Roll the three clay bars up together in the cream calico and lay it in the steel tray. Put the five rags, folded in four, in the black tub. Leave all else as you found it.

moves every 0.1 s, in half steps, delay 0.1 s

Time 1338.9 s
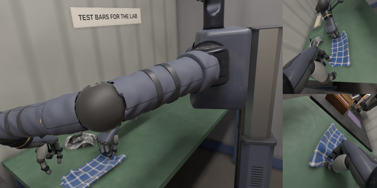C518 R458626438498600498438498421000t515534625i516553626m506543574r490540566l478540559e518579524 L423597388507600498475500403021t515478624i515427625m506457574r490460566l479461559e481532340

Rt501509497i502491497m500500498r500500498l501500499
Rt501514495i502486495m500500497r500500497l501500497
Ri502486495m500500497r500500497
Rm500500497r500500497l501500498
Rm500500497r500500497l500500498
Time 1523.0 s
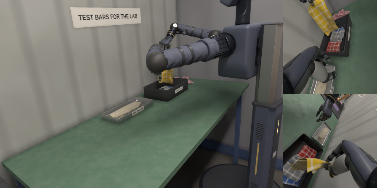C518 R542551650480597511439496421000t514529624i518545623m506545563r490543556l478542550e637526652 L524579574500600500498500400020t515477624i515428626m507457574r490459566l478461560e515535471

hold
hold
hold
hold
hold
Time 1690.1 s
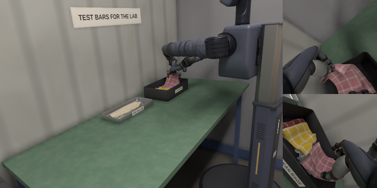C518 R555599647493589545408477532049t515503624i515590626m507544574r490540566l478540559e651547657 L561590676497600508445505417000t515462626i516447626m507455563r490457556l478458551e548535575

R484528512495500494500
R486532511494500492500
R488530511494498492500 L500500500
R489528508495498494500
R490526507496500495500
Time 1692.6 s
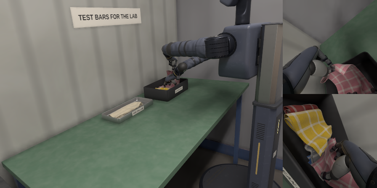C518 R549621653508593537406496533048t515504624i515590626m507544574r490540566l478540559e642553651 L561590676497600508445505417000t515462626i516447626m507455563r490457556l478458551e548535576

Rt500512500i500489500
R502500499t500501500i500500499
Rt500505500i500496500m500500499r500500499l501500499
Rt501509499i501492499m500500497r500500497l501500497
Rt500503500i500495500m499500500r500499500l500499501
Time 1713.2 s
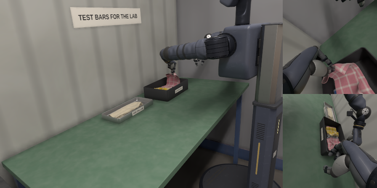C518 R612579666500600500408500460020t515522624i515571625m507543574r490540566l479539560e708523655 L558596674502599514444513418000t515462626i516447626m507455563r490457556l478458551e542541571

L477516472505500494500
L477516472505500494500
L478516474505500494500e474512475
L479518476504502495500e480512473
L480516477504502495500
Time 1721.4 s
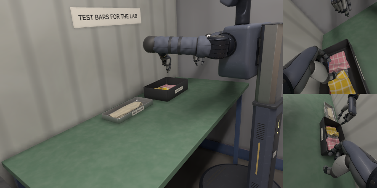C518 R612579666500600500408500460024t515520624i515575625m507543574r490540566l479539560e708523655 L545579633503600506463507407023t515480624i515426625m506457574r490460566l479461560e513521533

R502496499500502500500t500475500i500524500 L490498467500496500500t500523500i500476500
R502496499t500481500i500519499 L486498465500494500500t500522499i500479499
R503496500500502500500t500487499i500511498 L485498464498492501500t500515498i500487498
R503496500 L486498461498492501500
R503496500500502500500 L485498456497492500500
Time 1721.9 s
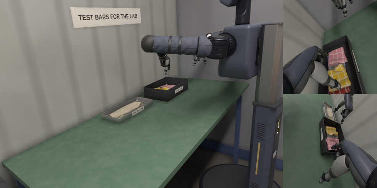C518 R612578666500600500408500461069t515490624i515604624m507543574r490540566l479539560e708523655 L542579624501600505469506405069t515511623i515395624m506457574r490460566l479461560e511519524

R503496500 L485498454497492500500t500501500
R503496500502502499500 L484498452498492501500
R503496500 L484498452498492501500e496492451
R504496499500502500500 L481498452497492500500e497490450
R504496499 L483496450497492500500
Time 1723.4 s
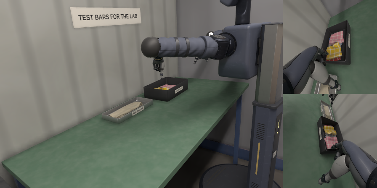C518 R615575666500600500406500466071t515488623i515605624m507543574r490540566l479539560e712522653 L528577585500600501491501400071t515512623i515395624m506457574r490460566l479461560e511520484

R503498500500502500500 L489498466497494500500
R503496500 L488498471500494500500
L491498474500496500500
L493498478498496501500
R500498500 L494500482
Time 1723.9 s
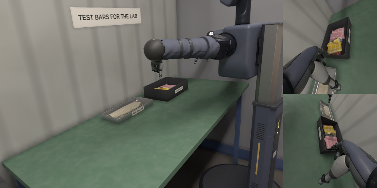C518 R615574666500600500405500467071t515488623i515605624m507543574r490540566l479539560e712522653 L525577577500600500496500400071t515512623i515395624m506457574r490460566l479461560e514522474

L496500491499498498500
hold
hold
hold
hold
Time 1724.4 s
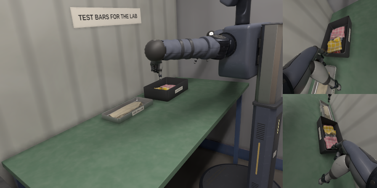C518 R615574666500600500405500467071t515488623i515605624m507543574r490540566l479539560e712522653 L524577575500600500498500400071t515512623i515395624m506457574r490460566l479461560e515523472

hold
hold
hold
hold
hold
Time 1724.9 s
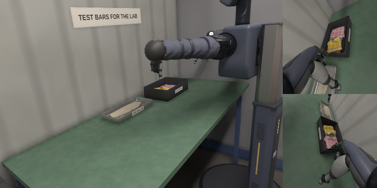C518 R615574666500600500405500467071t515488623i515605624m507543574r490540566l479539560e712522653 L524577575500600500498500400071t515512623i515395624m506457574r490460566l479461560e515523472

hold
hold
hold
hold
hold
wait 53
done
